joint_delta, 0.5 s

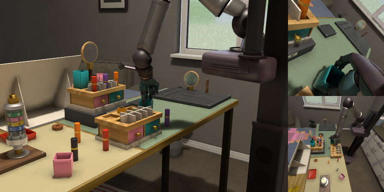R joints -35 57 9 105 113 -49 -22, 428 186 88, 0 0 -100, 54 -84 0, 49, tips 15 14 124, 23 78 125, 6 78 125, -10 39 59, -21 39 53. Torso joints 842. Base. Camera -599 1088 452, 73 -64 -24, -65 -76 1

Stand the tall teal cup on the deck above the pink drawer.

R508469510513513488480485t501515498i500492499m500492498r499502497l499503497 B500500500
